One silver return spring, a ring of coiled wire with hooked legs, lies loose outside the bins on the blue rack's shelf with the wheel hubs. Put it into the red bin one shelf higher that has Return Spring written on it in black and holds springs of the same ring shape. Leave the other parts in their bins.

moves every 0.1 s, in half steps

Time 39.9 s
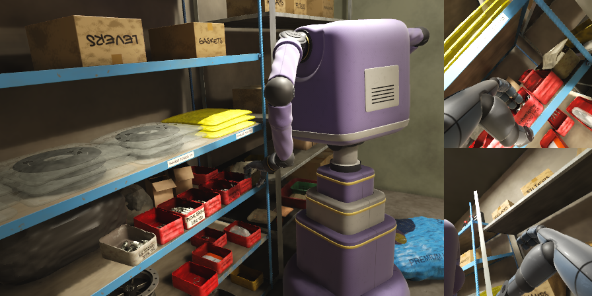C515 R650524698421505439450437560083t517489604i526592607m507592607e742493684 L524622575465591523562541433046t516491605i526429607m507429607e542528513

hold
hold
hold
R500502498 L500502498
R500510498e499508502 L500510498e495510503
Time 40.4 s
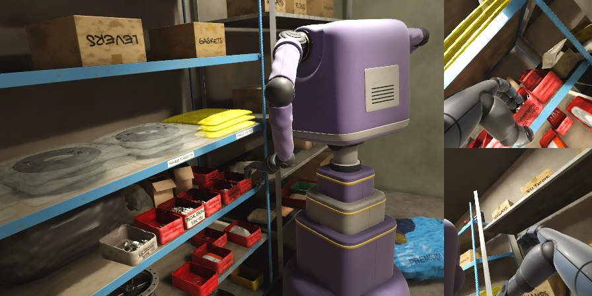C515 R650524698421505439450437560083t517489604i526592607m507592607e742493684 L524623574465591523562541433046t516491605i526429607m507429607e542529513

R500520500e497516505 L502520500e495520503
R500530500e497524505 L500530500e497528503
R500536500e496532507 L500538498e499536504
R500546498e494538510 L501546498e500544508
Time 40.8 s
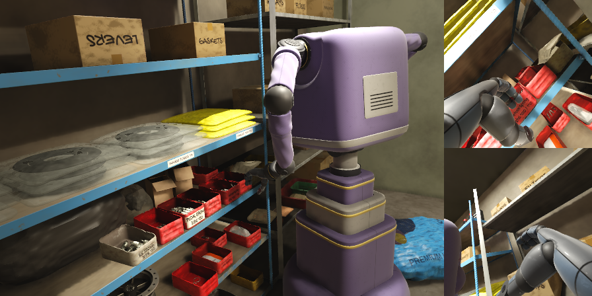C515 R649533698421505439450437560083t517489604i526592607m507592607e741499685 L524631574465591523562541433046t516491605i526429607m507429607e542535514

R500552498500500500500e494542510 L501552498e500546510
R501546498e494538510 L500546498e498542509
R501542498e494534510 L500542500e498540509
R500536498e494530510 L500538498e496534507
